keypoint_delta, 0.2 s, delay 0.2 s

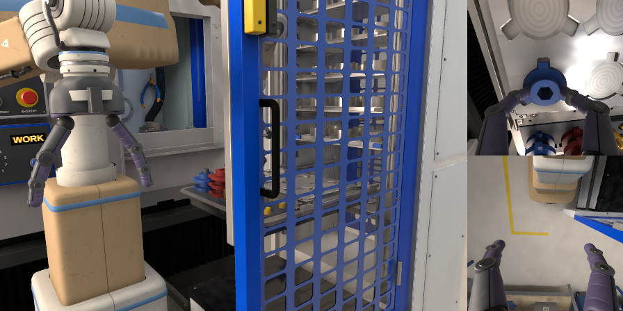R -192 121 471, 0 100 0, 81 0 59, 126, tips 0 -74 146, 0 74 147. L 63 266 1195, 1 100 -6, 57 -5 -82, 43, tips 0 30 146, 0 -30 146. Base. Camera 304, 0 17 99, 100 2 0

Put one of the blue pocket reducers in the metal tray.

R500500500 L500501500510499485490501513t500508500i500490501 B500500500
